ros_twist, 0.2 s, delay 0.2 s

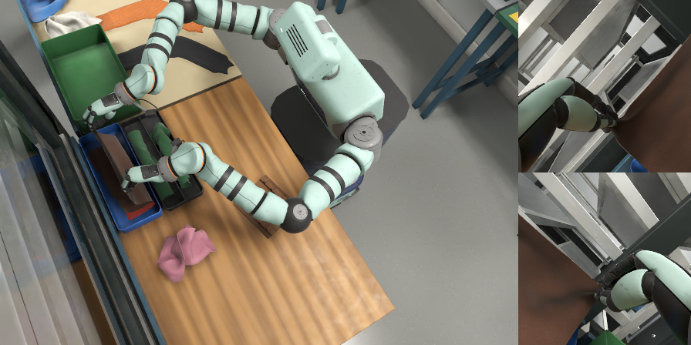R 789 -169 949, 55 -1 -84, 84 -1 55, 0, tips 13 39 102, 17 46 105, 4 45 103. L 778 47 961, 56 -10 -82, -81 15 -57, 0, tips 13 -39 105, 18 -43 106, 3 -35 103. Base. Camera 741 506 1938, -27 -31 -91, -87 49 8

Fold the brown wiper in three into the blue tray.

right_twist: {linear: {x: 0.040, y: 0.000, z: -0.021}, angular: {x: 0.00, y: 0.00, z: 0.00}}
right_gripper: {position: 0.000}
right_thumb: {thumb_x: 0.000, thumb_y: 0.000, thumb_z: 0.000}
right_index: {index_x: 0.000, index_y: 0.000, index_z: 0.000}
right_middle: {middle_x: 0.000, middle_y: 0.000, middle_z: 0.000}
left_twist: {linear: {x: 0.039, y: 0.001, z: -0.025}, angular: {x: 0.00, y: 0.00, z: 0.00}}
left_gripper: {position: 0.000}
left_thumb: {thumb_x: 0.000, thumb_y: 0.000, thumb_z: 0.000}
left_index: {index_x: 0.000, index_y: 0.000, index_z: 0.000}
left_middle: {middle_x: 0.000, middle_y: 0.000, middle_z: 0.000}
cmd_vel: {linear: {x: 0.000, y: 0.000}, angular: {z: 0.00}}
